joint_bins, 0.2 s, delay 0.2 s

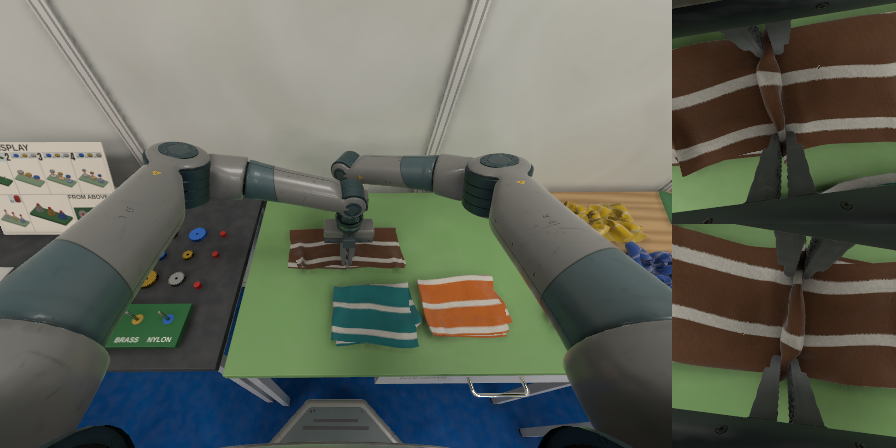R joints 79 11 -101 69 -95 74 59, 686 -30 815, 0 0 -100, -1 100 0, 10. L joints 83 10 -108 92 81 -71 86, 563 -33 819, 1 0 -100, 1 -100 0, 7. Torso joints 742. Base. Head 0 48. Camera 135 0 1465, 67 0 -75, 0 -100 0

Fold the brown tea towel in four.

129 128 128 129 128 129 129 12 129 128 128 129 128 127 128 10 128 128 128 128 128 128
